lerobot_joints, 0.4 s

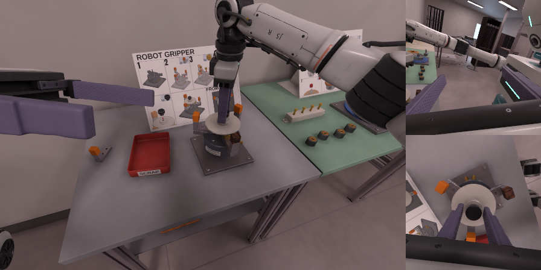R joints 96 9 -79 54 -92 103 152, 578 -74 167, 0 0 -100, -96 28 0, 45. L joints 36 29 6 124 -58 85 2, 318 85 369, -12 -99 -7, -91 8 40, 128. Torso joints 361. Head -1 43. Camera 153 -2 476, 73 -1 -68, -2 -100 0
{"right_j1.pos": 95.8, "right_j2.pos": 8.6, "right_j3.pos": -79.4, "right_j4.pos": 53.7, "right_j5.pos": -92.4, "right_j6.pos": 102.5, "right_j7.pos": 151.6, "right_grip.pos": 35, "left_j1.pos": 36.0, "left_j2.pos": 28.7, "left_j3.pos": 5.6, "left_j4.pos": 124.2, "left_j5.pos": -58.0, "left_j6.pos": 84.8, "left_j7.pos": 1.7, "left_grip.pos": 100, "t1.pos": 361.3, "pan.pos": -1.2, "tilt.pos": 43.0}

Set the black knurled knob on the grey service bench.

{"right_j1.pos": 95.8, "right_j2.pos": 8.5, "right_j3.pos": -79.5, "right_j4.pos": 53.5, "right_j5.pos": -92.3, "right_j6.pos": 102.5, "right_j7.pos": 150.3, "right_grip.pos": 0, "left_j1.pos": 36.0, "left_j2.pos": 28.7, "left_j3.pos": 5.6, "left_j4.pos": 124.2, "left_j5.pos": -58.0, "left_j6.pos": 84.8, "left_j7.pos": 1.7, "left_grip.pos": 100, "t1.pos": 361.3, "pan.pos": -1.3, "tilt.pos": 42.9}
